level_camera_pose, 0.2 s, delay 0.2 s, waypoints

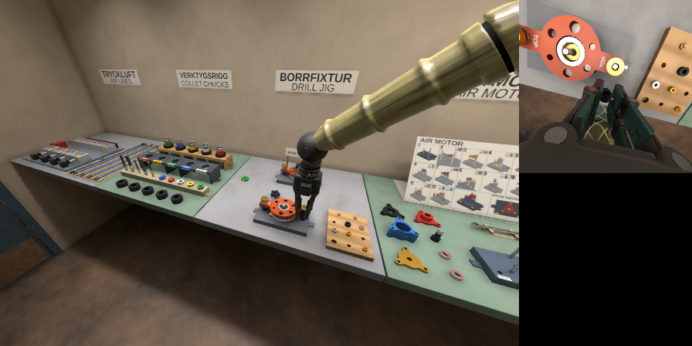R 151 424 464, 1 100 -1, 94 -1 -35, 18. Base. Head -2 31. Camera 536, 0 51 86, 100 0 0
R538606366501600499594499465018 B500500500 E500500

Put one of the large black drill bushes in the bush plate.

R522607375500600500594500465010 B500500501 E501500
